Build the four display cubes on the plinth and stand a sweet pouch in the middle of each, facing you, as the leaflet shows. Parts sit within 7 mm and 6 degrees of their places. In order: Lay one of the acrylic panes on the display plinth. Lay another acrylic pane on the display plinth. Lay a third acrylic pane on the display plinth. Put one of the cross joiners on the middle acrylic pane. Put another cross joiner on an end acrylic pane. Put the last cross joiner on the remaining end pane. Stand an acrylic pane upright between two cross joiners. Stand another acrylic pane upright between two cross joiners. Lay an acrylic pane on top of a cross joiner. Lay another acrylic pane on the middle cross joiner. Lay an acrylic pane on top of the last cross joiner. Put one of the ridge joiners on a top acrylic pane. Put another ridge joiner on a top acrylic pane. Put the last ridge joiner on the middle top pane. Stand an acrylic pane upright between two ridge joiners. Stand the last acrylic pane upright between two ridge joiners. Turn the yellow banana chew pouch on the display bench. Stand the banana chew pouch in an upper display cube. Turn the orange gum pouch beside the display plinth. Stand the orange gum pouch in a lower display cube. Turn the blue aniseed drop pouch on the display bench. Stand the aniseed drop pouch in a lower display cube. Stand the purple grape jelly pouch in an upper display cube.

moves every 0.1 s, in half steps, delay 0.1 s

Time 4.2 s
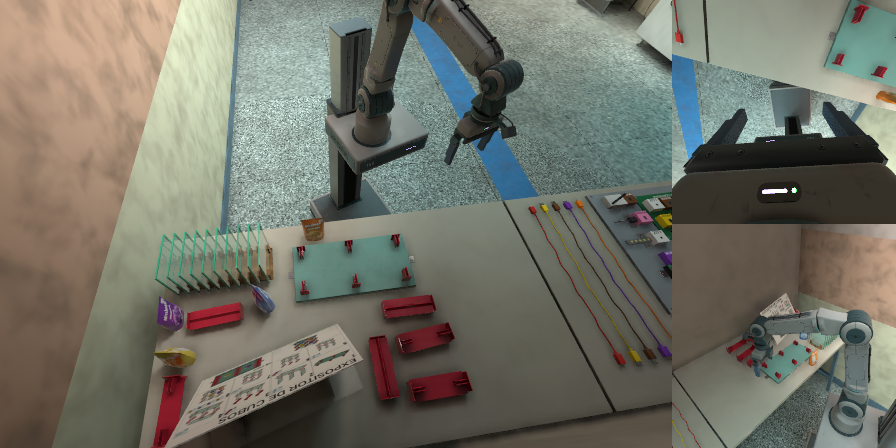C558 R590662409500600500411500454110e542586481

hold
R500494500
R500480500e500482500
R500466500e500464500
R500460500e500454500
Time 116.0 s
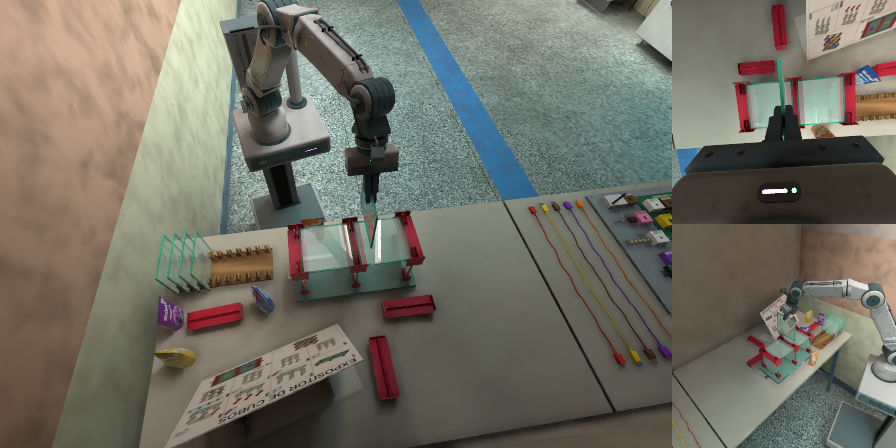C558 R522650359505593464401500486003e466593451

R623528505
R603534505
R576536504
R542536501
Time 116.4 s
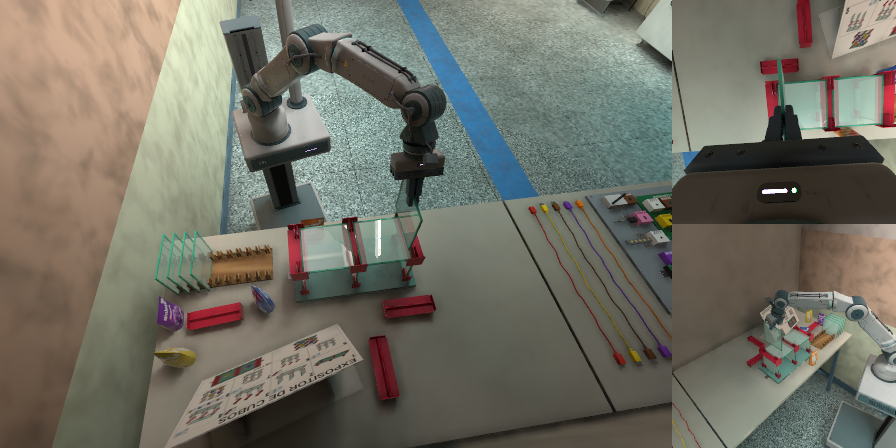C558 R549657361505593464401500486003e485609444

R516536500
R502524499
R498508501
hold
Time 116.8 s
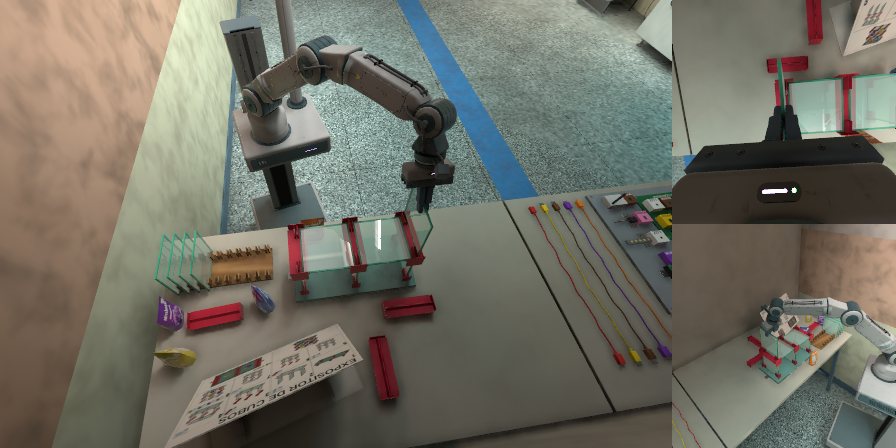C558 R553663361505593463401500486003e486611443

R498500501
hold
hold
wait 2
R499502503501502502500
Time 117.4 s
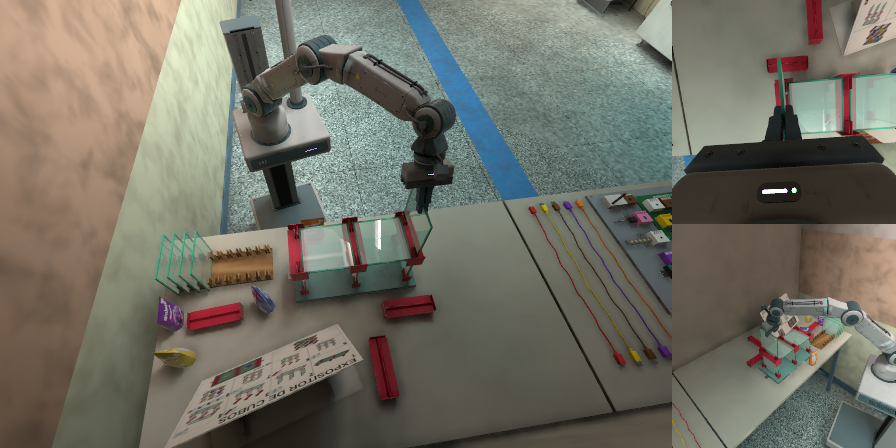C558 R553663361505593463401500486003e486611443

R499504503
R499506503500500500500
R498508501
R498510501
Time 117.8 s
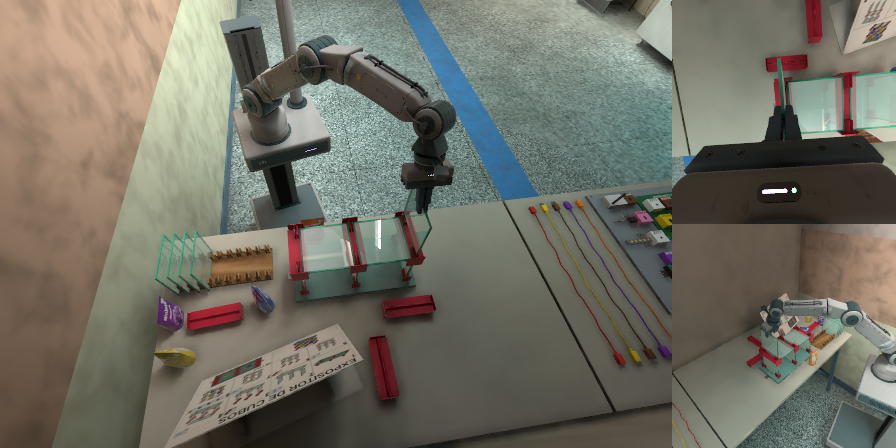C558 R553664361505593464401500486003e486611444

R500510500
R500510500
R500510500
R500512500
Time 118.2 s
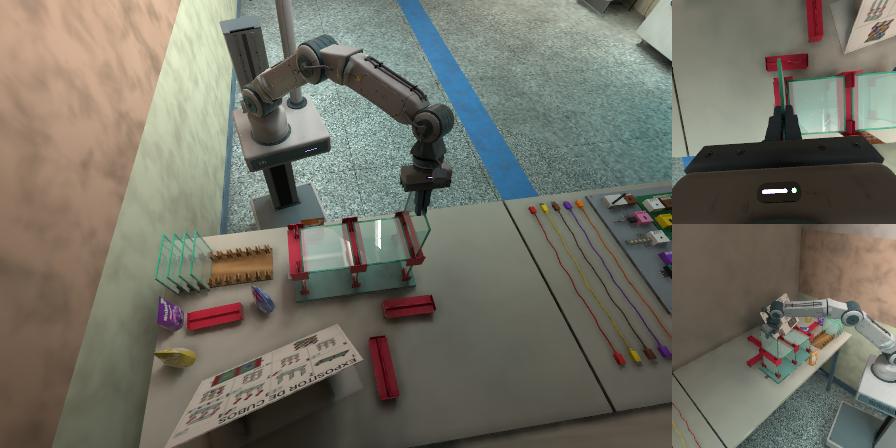C558 R552666361505593464401500486003e486611444

R500512500
R498512501
R498510501
R500510500
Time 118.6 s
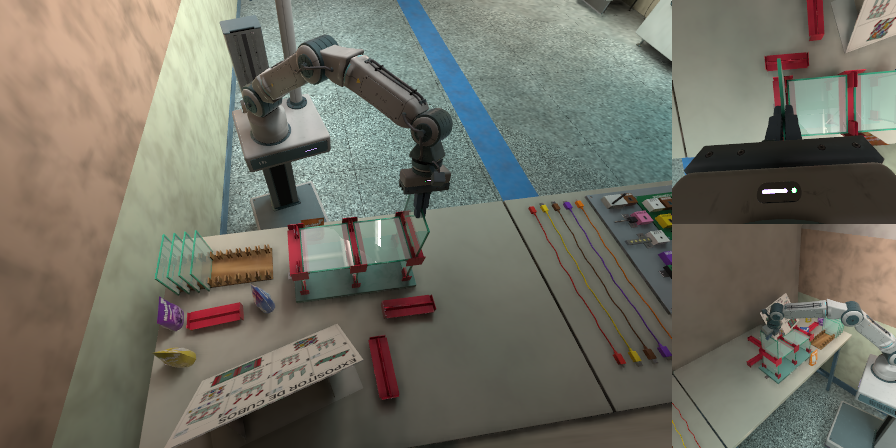C558 R552669361505593464401500486003e486611444

R500510500
R500510500
hold
hold
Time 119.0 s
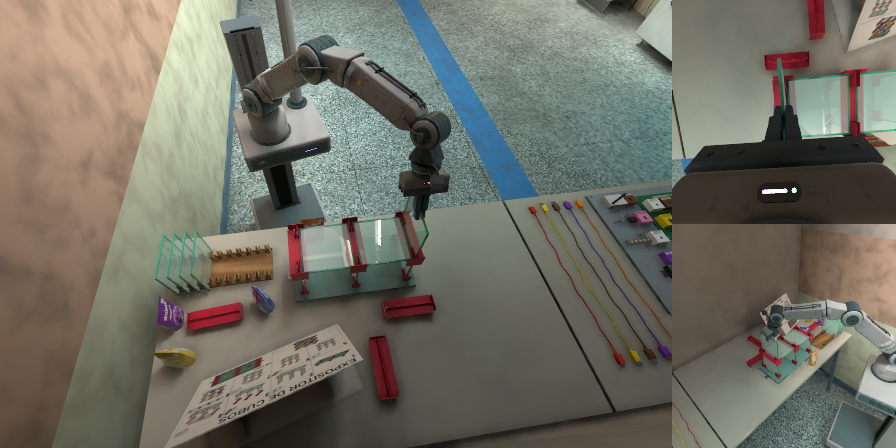C558 R553671361505593464401500486003e487611444

R500502500500500500516
hold
hold
hold
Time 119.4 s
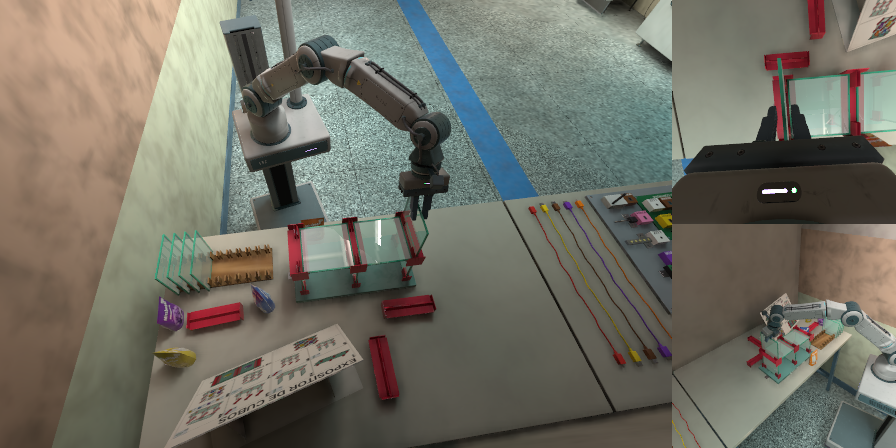C558 R553671361505593464401500486019e487611444

R498490501
R500466500
R497446499
R496440500
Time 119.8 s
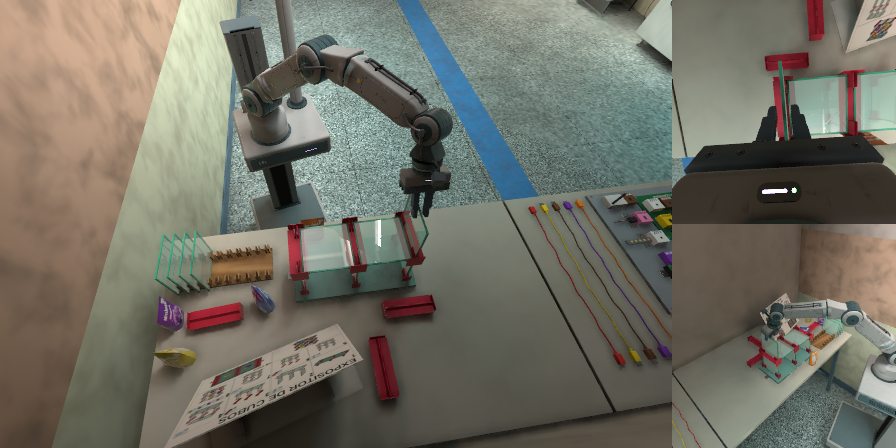C558 R552665361505593464401500486019e486611444

R481450499
R455468498503500501500
R424488496505500501500
R395502494507500500500
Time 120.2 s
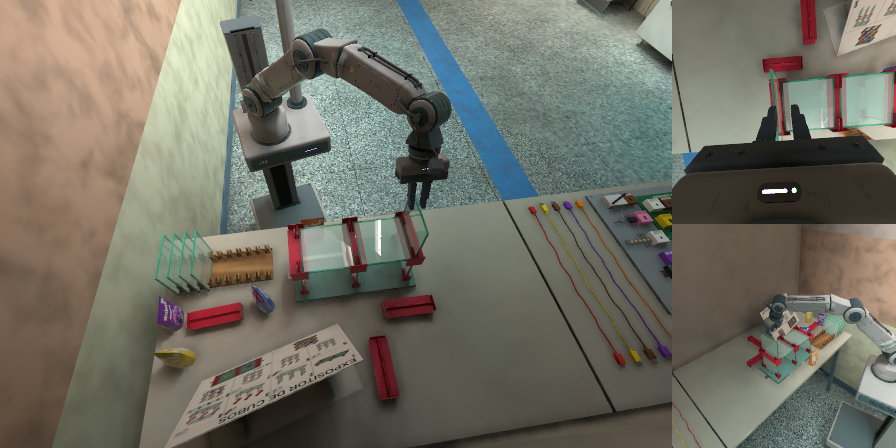C558 R544658361504594465401499486019e481605445

R377510495510500501500
R368516496512500500500
R368520496513500502500
R368522496513500502500
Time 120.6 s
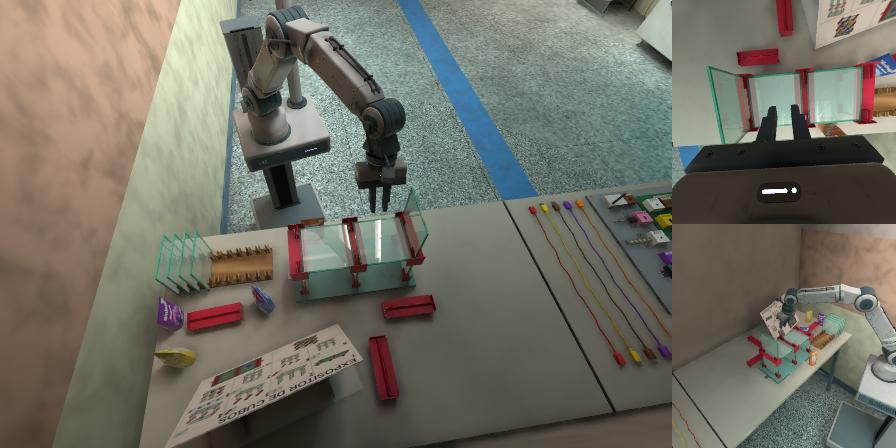C558 R521661360504596471401500486019e469596447

R371524497513500502500
R370524495511500503500
R370526495511500503500
R371528494508500502500
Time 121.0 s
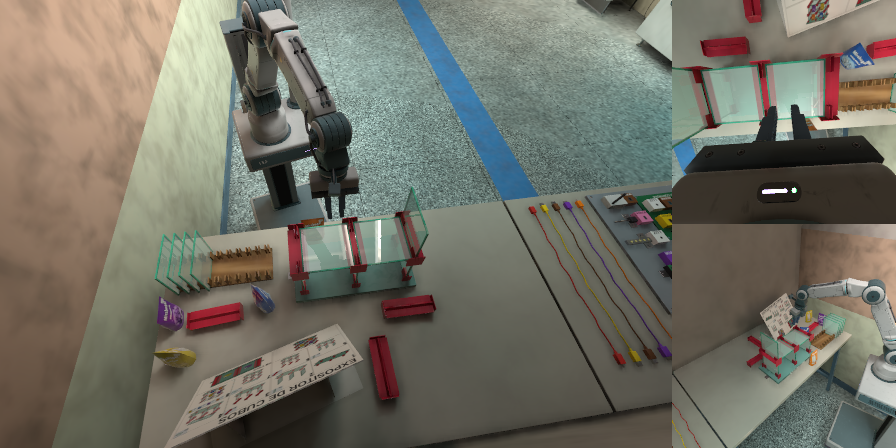C558 R491666359503598480401500486019e453589449

R371528494507500500500
R371528494
R371530494
R371530494
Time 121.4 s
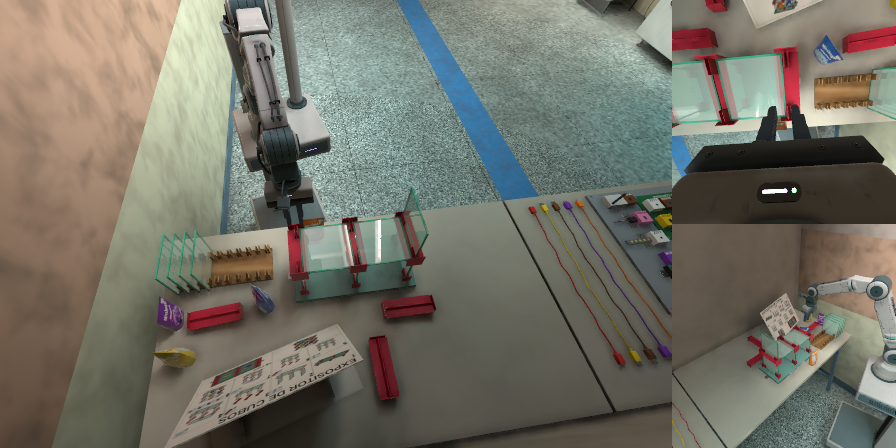C558 R464673357503599483401501486019e444587449

R373532493
R372532491
R373534493
R373534493
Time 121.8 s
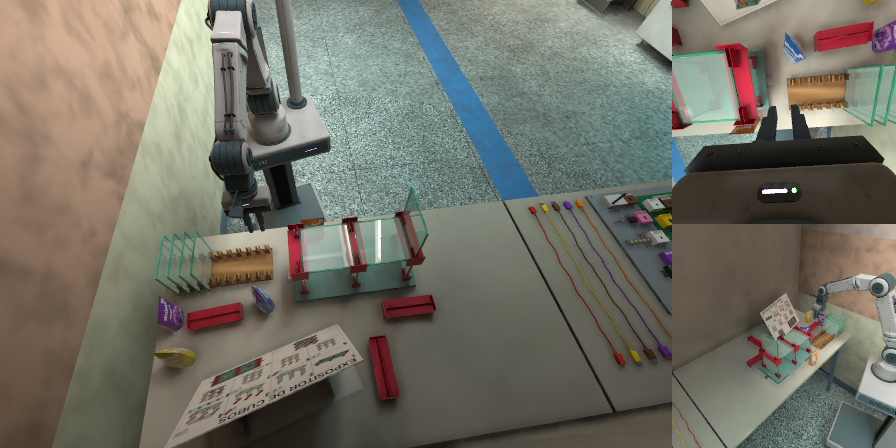C558 R438679356503598483401501486019e435587447

R373538493
R373538493
R373540493
R376542494
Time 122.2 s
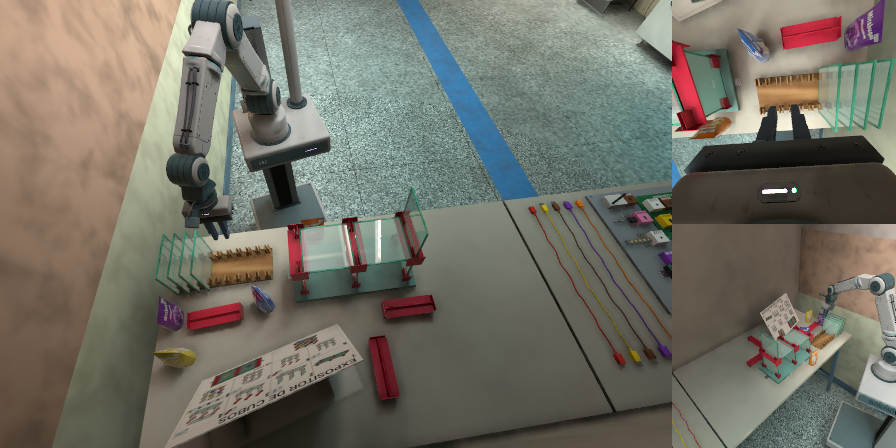C558 R411687354503598483401501486019e426590441

R386546495
R403546496
R428544496
R461542497
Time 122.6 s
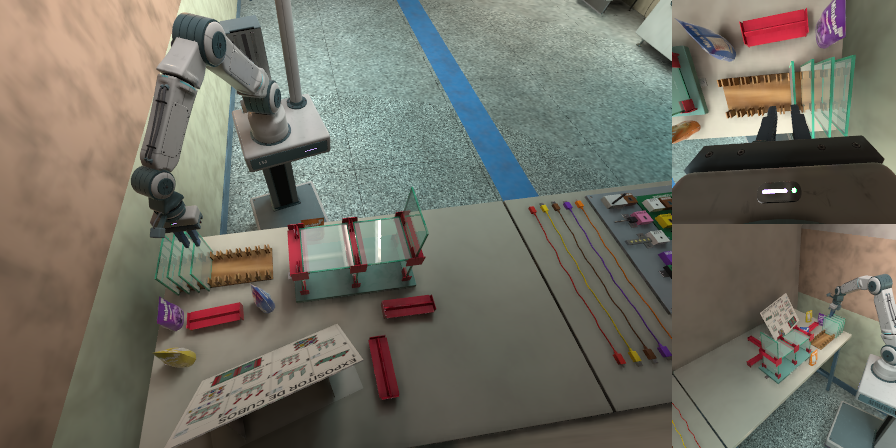C558 R392696353503598483401501486019e418594436

R487534498
R500518500
hold
hold
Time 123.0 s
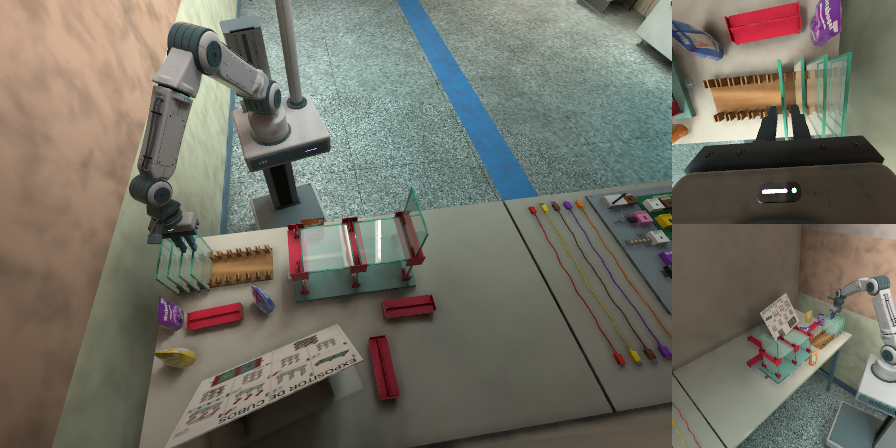C558 R389701353503598483401501486019e414598433

R500500500
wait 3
R501514502
R501530502
R500542500
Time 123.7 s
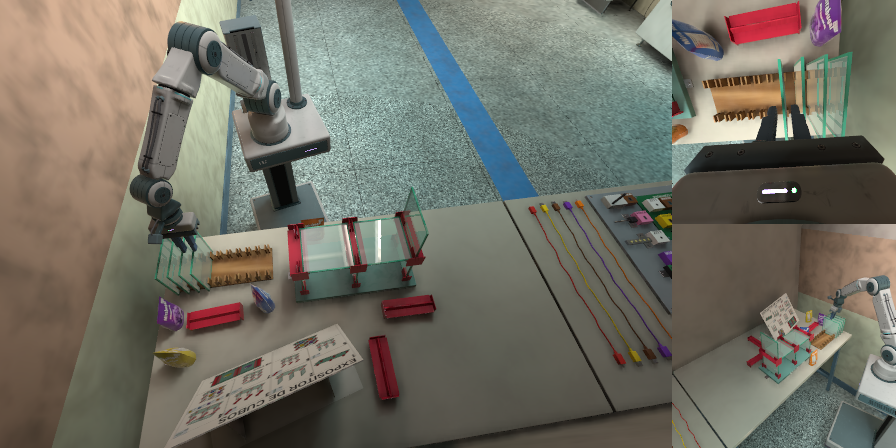C558 R389702353503598483401500486019e414598433

R502544499
R502538499
R500528500
hold
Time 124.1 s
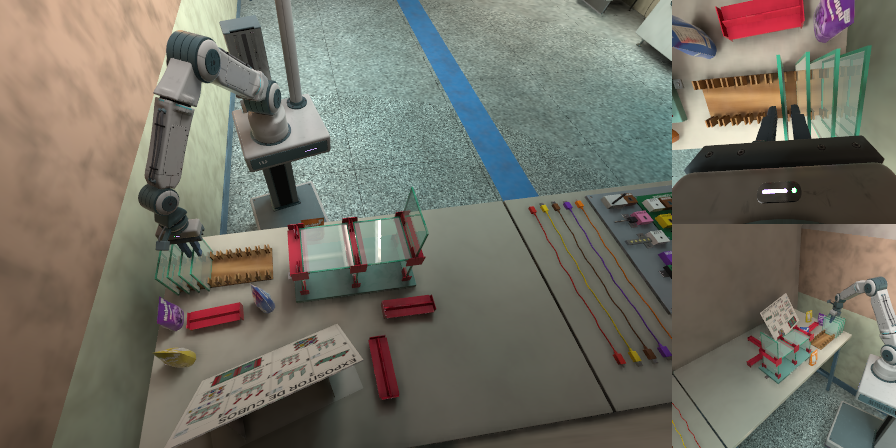C558 R389711353503598483401500486019e413601429

R500504500
R500500500501500502500
R500500500501500502480
hold
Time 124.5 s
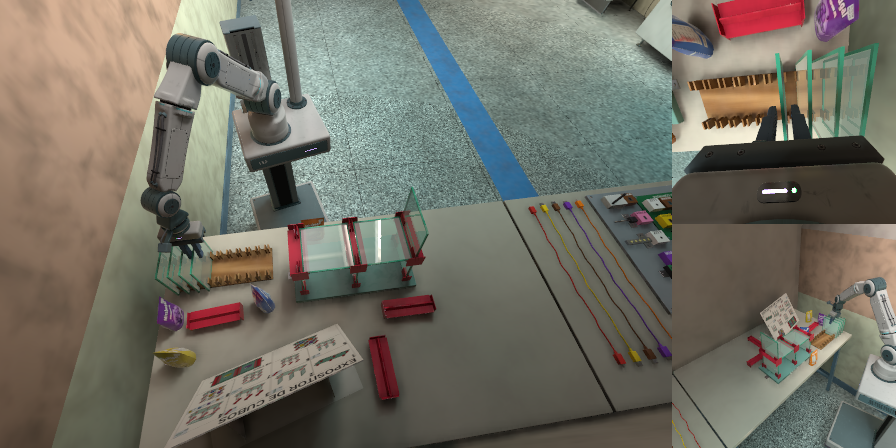C558 R389713353503599483401500486019e413602428

hold
hold
hold
hold
R500474500
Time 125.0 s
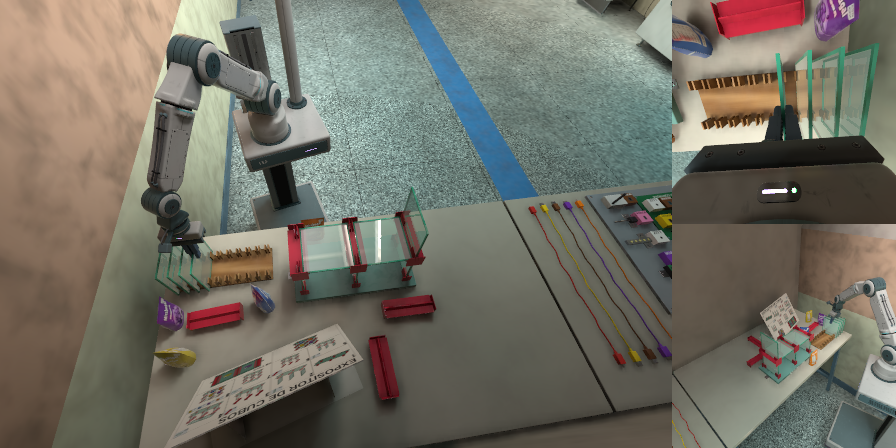C558 R389713353502599483401500486003e413602428

R500448500
R503428501500500500500
R508424502
R526422501
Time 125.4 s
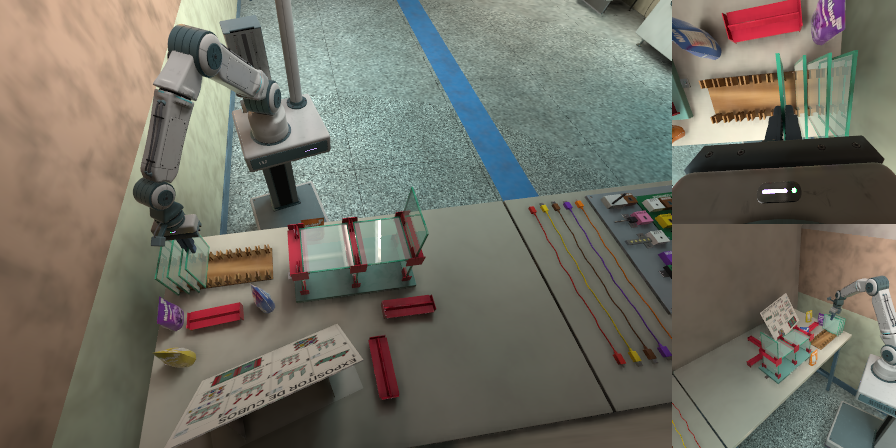C558 R390702353502599483401500486003e415599432

R548422502
R573416502
R587412502
R596412502
